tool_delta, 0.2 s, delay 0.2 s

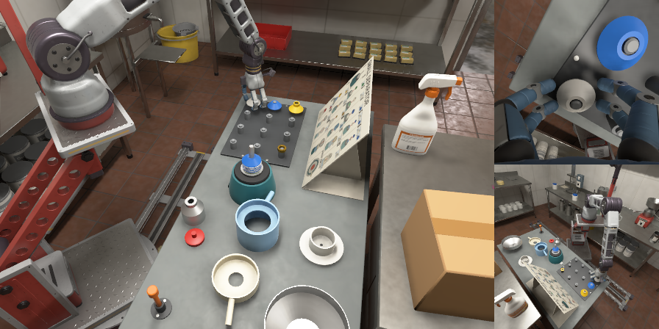R 6 826 1170, 1 100 0, 38 0 -93, 58, tips 19 -37 138, 18 37 138, -18 38 138, -18 -37 138. Base. Camera 1625, -2 71 70, 100 3 0

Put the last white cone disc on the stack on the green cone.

R500500501500500500492t500505493i500495493m500495493r500505493 B500500500
